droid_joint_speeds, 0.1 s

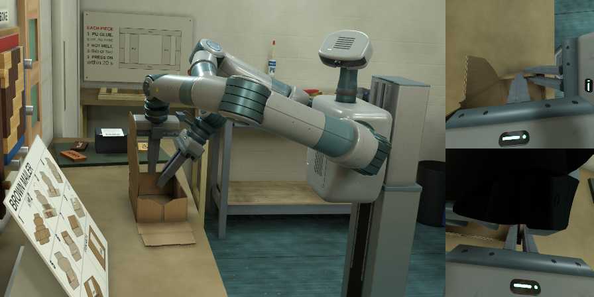R joints 118 9 -113 113 72 -71 101, 614 37 44, 58 1 -81, 13 -99 8, 13. L joints 113 25 -105 91 115 -72 -21, 640 45 86, 4 -23 -97, -99 -13 -1, 0. Torso joints 560. Base. Camera 674 1583 551, -15 -96 -25, -99 14 6

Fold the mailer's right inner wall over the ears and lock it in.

[-0.01, 0.00, 0.00, 0.00, -0.01, 0.00, 0.01, 0.92, -0.02, 0.01, -0.01, 0.00, -0.02, 0.01, -0.01, 1.00, -0.002, 0.000, 0.000, 0.00]
